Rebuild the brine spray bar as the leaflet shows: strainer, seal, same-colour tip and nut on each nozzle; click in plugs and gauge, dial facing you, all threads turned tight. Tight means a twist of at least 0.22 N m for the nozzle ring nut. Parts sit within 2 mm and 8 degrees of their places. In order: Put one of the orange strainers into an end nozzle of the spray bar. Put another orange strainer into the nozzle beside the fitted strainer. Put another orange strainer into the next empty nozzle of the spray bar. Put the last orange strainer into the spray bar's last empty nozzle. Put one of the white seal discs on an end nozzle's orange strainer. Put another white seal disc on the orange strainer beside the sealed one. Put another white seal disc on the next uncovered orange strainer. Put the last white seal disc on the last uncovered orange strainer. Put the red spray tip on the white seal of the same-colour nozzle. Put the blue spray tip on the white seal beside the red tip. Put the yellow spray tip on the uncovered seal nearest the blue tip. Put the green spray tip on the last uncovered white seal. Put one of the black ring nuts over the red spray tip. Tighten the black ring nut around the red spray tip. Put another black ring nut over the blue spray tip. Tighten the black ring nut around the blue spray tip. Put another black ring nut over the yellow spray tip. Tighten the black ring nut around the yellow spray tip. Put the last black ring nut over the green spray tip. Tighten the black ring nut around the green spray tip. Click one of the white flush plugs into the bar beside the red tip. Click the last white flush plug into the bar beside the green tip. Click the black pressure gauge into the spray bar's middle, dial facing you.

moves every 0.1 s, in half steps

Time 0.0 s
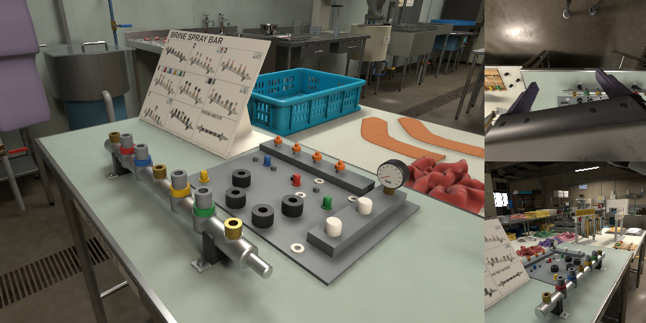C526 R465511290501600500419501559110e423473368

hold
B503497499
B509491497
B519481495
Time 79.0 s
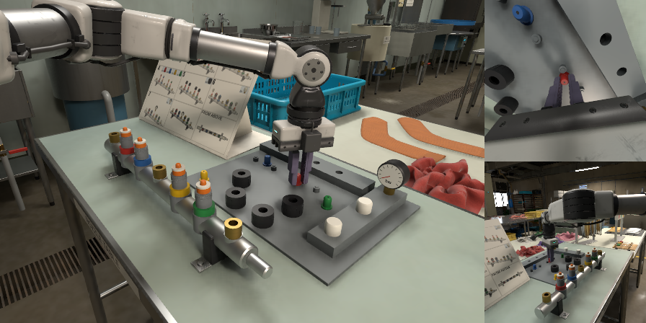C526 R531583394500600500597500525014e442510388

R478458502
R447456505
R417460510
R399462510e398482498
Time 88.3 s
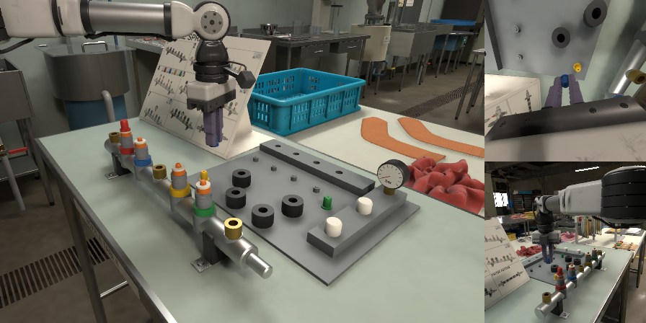C526 R485565404501600500455501411014e397504381

R400452456e406482450
R402454456
R404456458
R407460461
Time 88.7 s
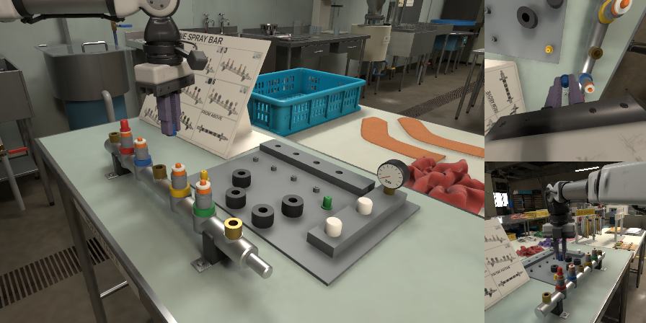C526 R465556396501600500455500411014e378500370

R425472466
R450494477
R475506489
hold
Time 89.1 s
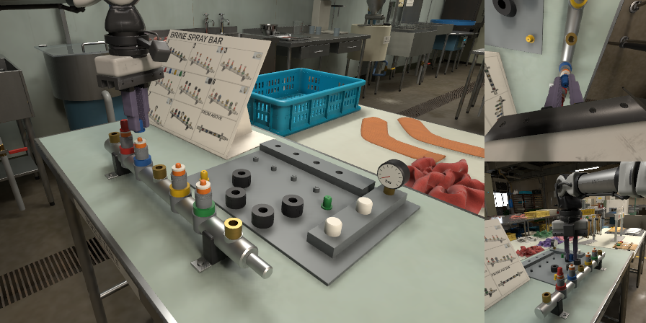C526 R454553391500600500455500411014e368499361

hold
hold
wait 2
R500512500
R500520502
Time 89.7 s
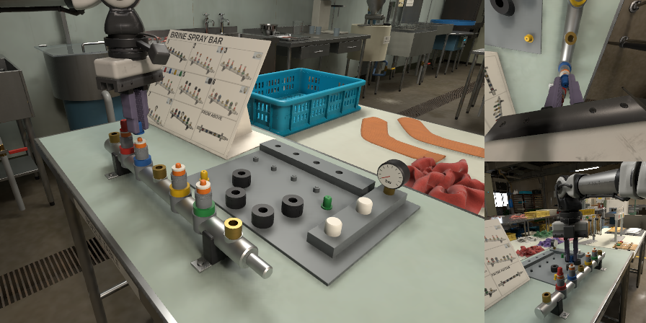C526 R454555391500600500455500411014e368500361

R500522502
R500514500
R500512500
R500508500
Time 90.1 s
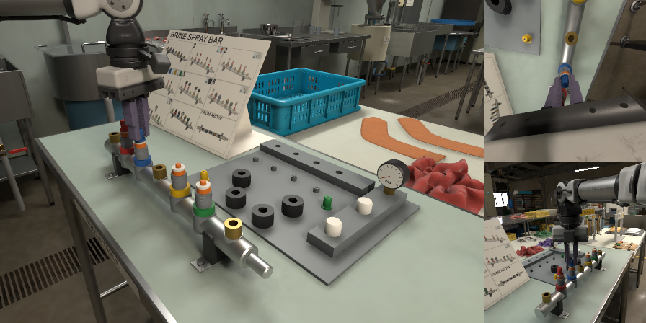C526 R454558391500600500455500411014e368501361

R500506500
hold
hold
R500502500500500500518
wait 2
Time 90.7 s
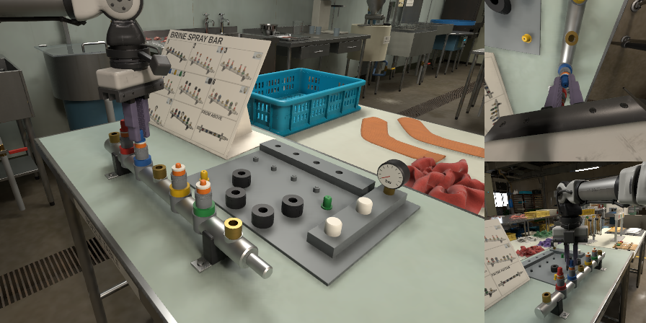C526 R454558391500600500455500411015e368502361

hold
hold
hold
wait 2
R502478500
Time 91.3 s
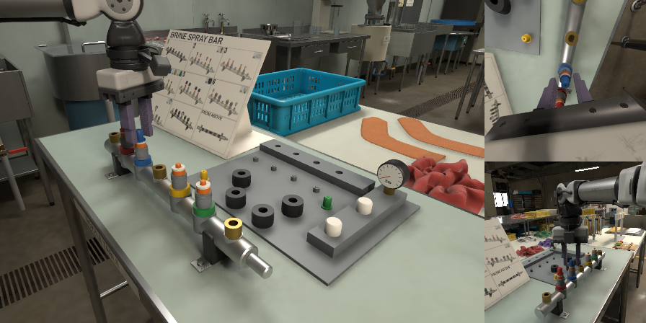C526 R454558391500600500455500411032e368502361

R506458503
R523458506
R547476513
R574502519
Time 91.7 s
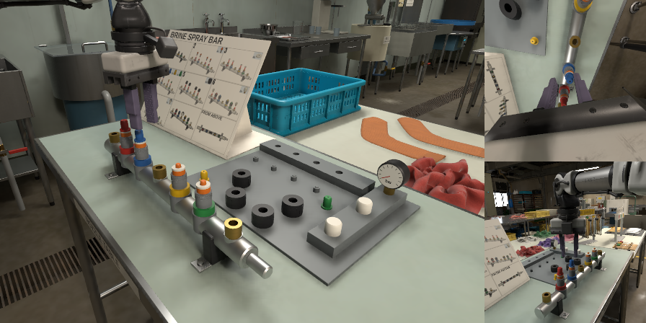C526 R458551392500600500455500411032e372498365

R590526523
R590552523
R580570520
R561588514
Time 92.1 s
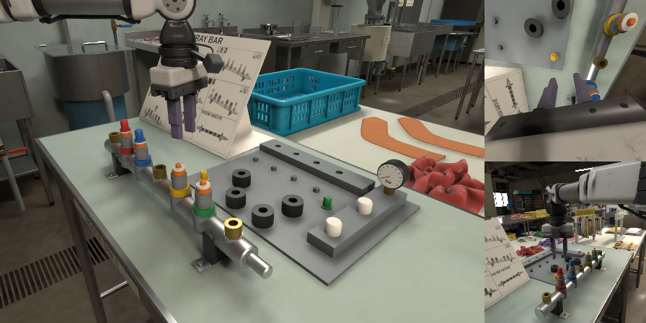C526 R475560396500600499455499411032e387501376

R541596510
R520582506
R508560503
R502530500
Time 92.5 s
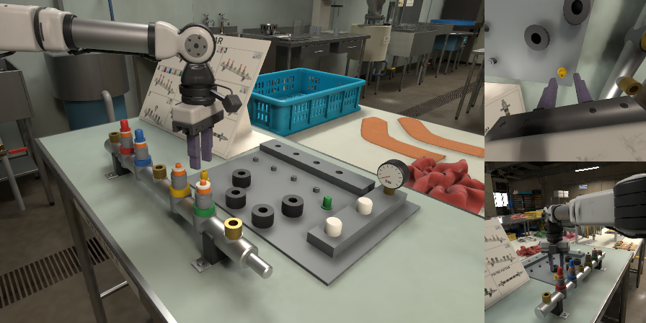C526 R481576398500600499455499411032e393509379

hold
hold
R498500500
hold
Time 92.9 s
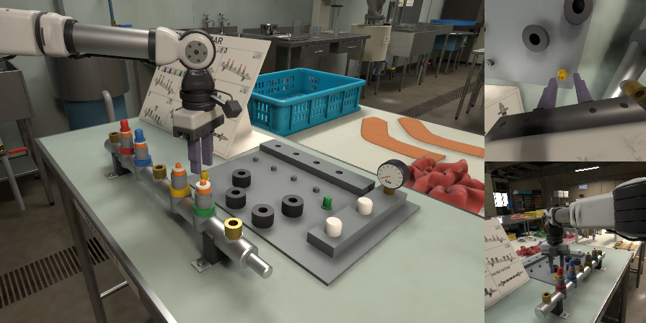C526 R481577398500600500455500411032e393509379

hold
hold
R504506504
R505514509e506516503
R505528509
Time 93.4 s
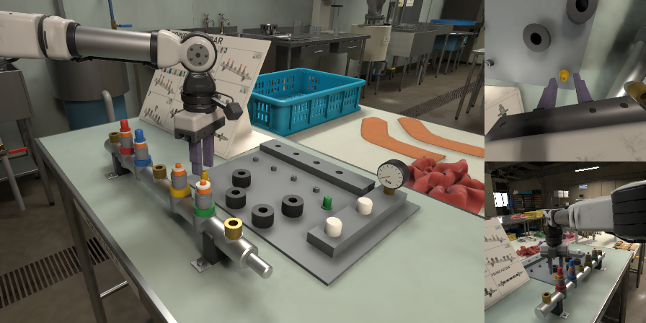C526 R482578399500600500455500411032e393511380

R502534504
R500528500
R500516500
hold
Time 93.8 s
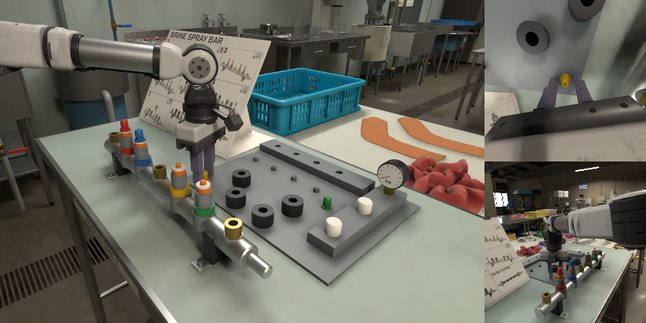C526 R482584399500600500455500411032e394514380

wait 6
R500500498500500500477
hold
hold
hold
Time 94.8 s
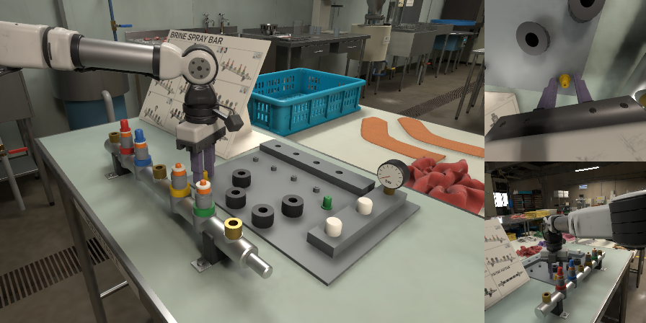C526 R482584399500600500455500411032e394514380

hold
hold
hold
hold
R500486500500500500494
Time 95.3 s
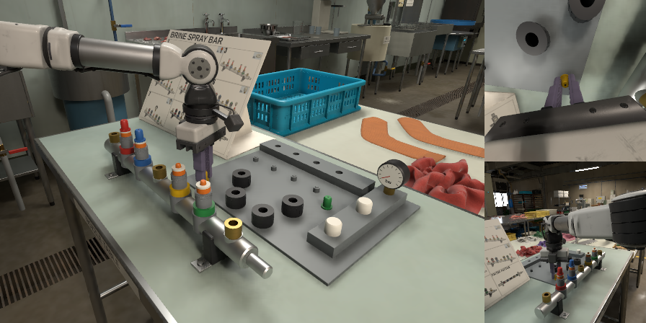C526 R482584399500600500455500411014e394514380

R500464496
R498440484
R494422463
R490416443
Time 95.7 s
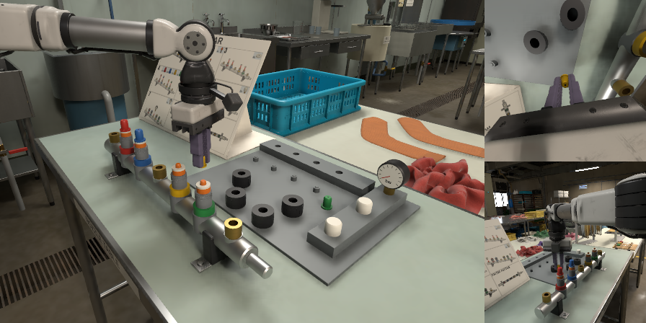C526 R482573396500600500455500411014e392508379

R487424424
R486434414
R485442408500500502500
R485446408
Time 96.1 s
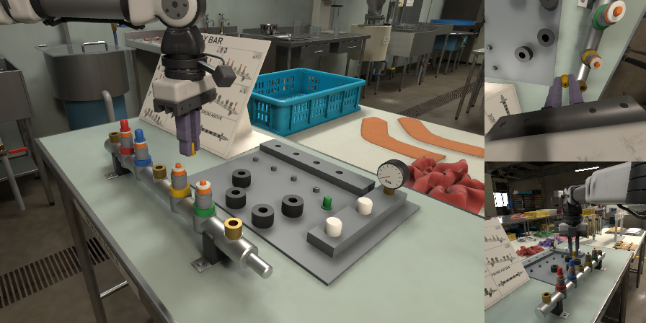C526 R478558377500600501455501411014e388500376

R487452412e491476491
R489468429
R493492453
R496506478
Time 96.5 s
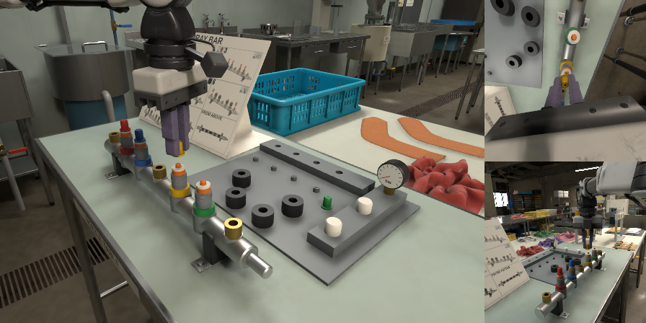C526 R476553364500600501455500411014e387496375

R499506492
hold
hold
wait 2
R500510502
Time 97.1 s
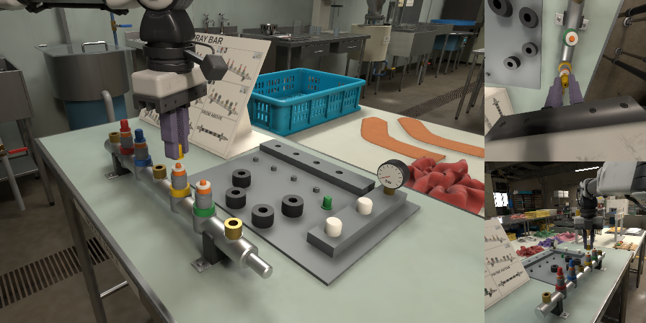C526 R476554364500600500455500411014e387496375

R500518502
R500520500
R500514500
R500510500
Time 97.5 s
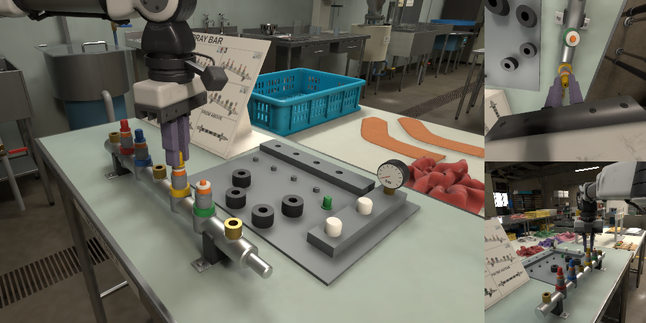C526 R476557364500600500455500411014e387498375

R500508500
hold
R500502500
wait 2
R500500500500500500518
hold
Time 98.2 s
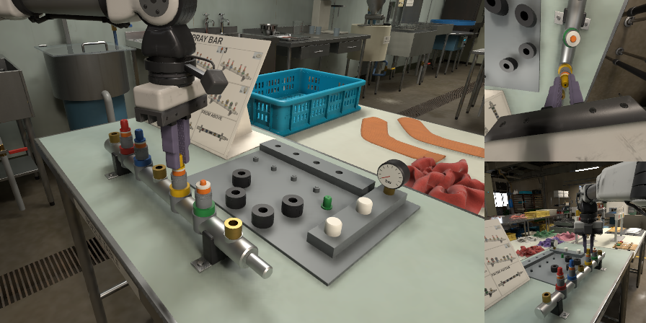C526 R476558364500600500455500411014e387499375

hold
hold
hold
hold
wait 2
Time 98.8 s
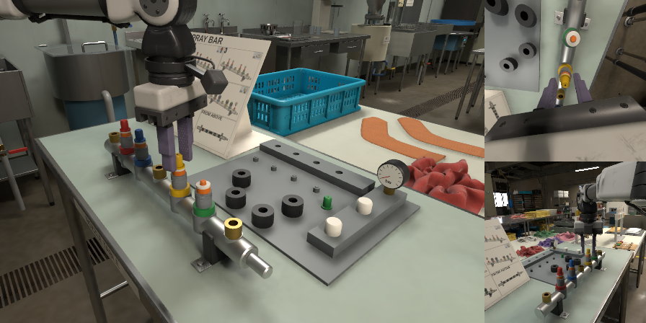C526 R476558364500600500455500411032e387499375

R502478500
R508458501
R530458505
R555480510
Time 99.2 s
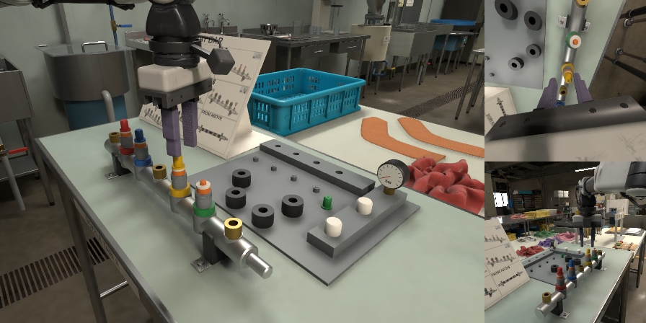C526 R480551364500600500455500411032e389495376

R583508514
R599530516
R607542517
R609544517
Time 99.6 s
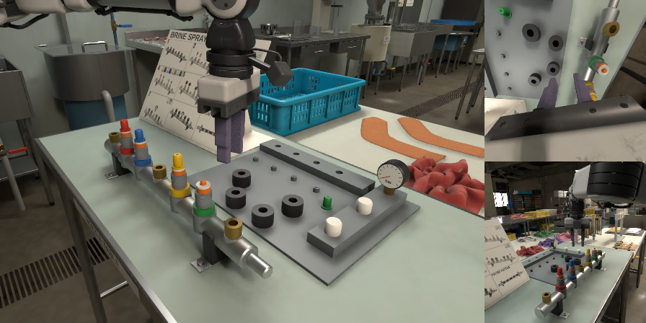C526 R500557368499600500455499411032e408496384

R611546517
R609546517
R609546517
R609546517
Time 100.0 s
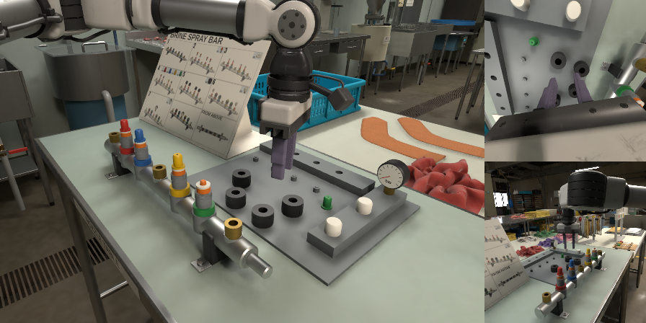C526 R522566371499600500455499411032e430500388

R609546517
R601546516
R573546511
R544542506
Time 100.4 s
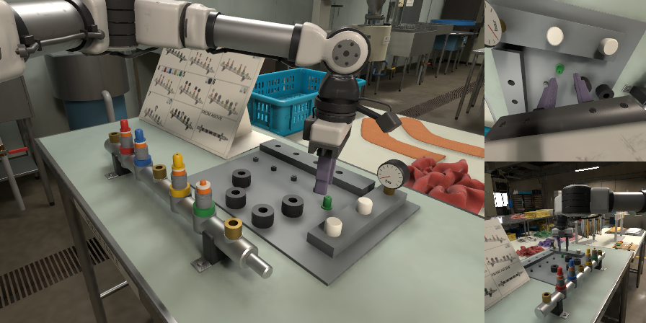C526 R539575374499600500455499411032e450506386

R518526504
hold
hold
R500500500
hold
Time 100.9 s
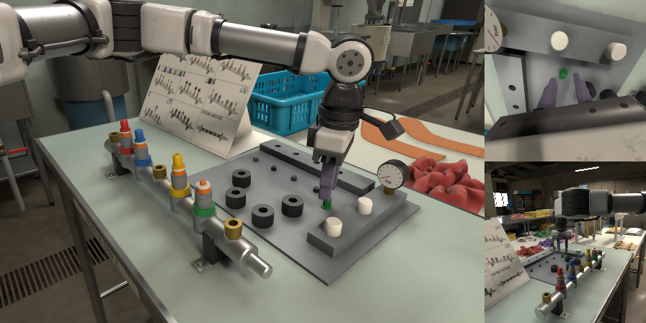C526 R541577374500600500455500411032e452508386

hold
R504506502
R508514505
R506528505
R502536502
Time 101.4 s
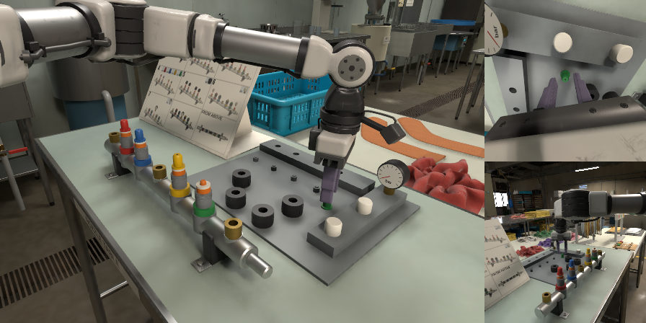C526 R542579374500600500455500411032e453509386

R500530500
R500516500
Re500508500
hold
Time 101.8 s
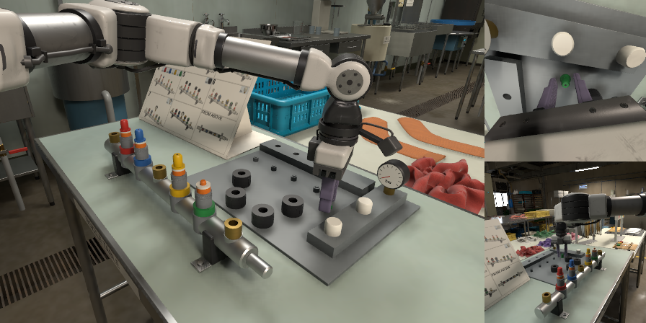C526 R542584375500600500455500411032e453512386

hold
hold
R500500500500500500477
hold
hold
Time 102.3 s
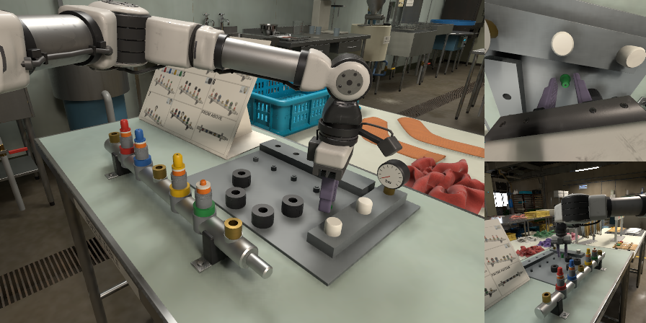C526 R542584375500600500455500411025e453512386

hold
hold
hold
R498496500500500500495
R488478495
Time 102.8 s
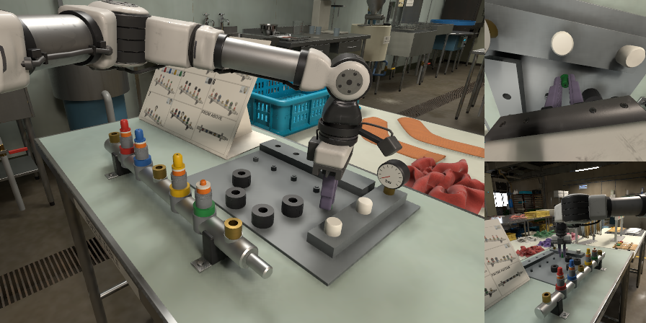C526 R541584375500600500455500411014e453512386

R473460487
R442448474
R417444464
R404444458
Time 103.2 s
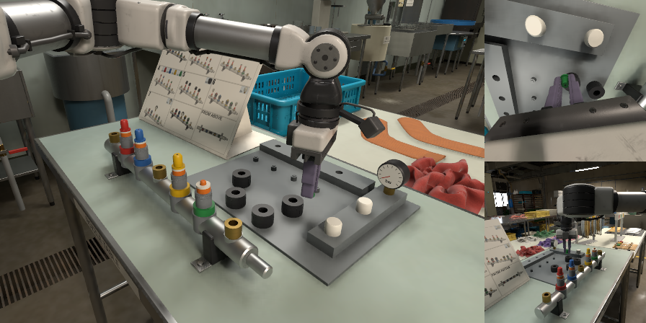C526 R529573369501600500455501411014e443506387

R402444456
R400446456e410472499
R400446456e408474495
R400446456e411474489
